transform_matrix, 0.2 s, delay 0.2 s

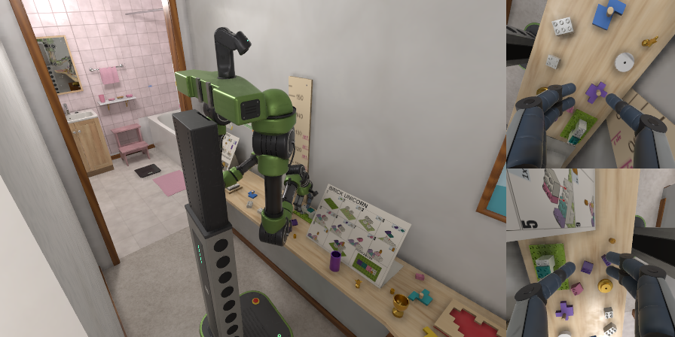R 382 -30 1006, -7 -8 -99, -98 -18 8, 44, tips 0 -31 146, 12 30 147, -12 30 147. L 387 271 1030, -1 1 -100, 84 54 0, 44, tips 0 31 146, 12 -30 147, -12 -30 147. Base. Camera -403 -953 1893, 42 77 -47, 86 -50 -5
right matrix: 0.189 -0.980 -0.068 0.382 -0.980 -0.184 -0.079 -0.030 0.065 0.082 -0.995 1.006; gripper: 0.044; thumb: 0.000 -0.031 0.146; index: 0.012 0.030 0.147; middle: -0.012 0.030 0.147
left matrix: -0.538 0.843 -0.008 0.387 0.843 0.539 0.012 0.271 0.015 0.000 -1.000 1.030; gripper: 0.044; thumb: 0.000 0.031 0.146; index: 0.012 -0.030 0.147; middle: -0.012 -0.030 0.147
base: 0.000 0.000 0.000

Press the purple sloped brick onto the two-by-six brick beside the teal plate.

right matrix: -0.117 -0.985 -0.128 0.367 -0.993 0.116 0.012 -0.155 0.003 0.129 -0.992 1.031
left matrix: -0.158 0.987 0.001 0.400 0.987 0.158 0.001 0.168 0.001 0.002 -1.000 0.991; thumb: 0.000 0.031 0.145
